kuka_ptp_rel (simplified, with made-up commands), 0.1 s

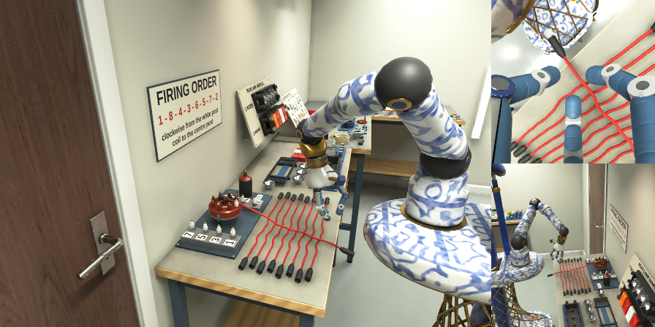R joints -64 50 -77 130 -130 -71 119, 328 35 130, -30 6 -95, 93 26 -27, 30, tips 0 -23 146, 20 12 147, -20 12 147. Torso joints 579. Base. Camera 271 894 623, 32 -87 -37, -94 -34 -3

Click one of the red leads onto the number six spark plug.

PTP_REL {A1 1.18, A2 2.46, A3 1.72, A4 1.23, A5 1.89, A6 0.83, A7 2.20}
GRIP(30.7)
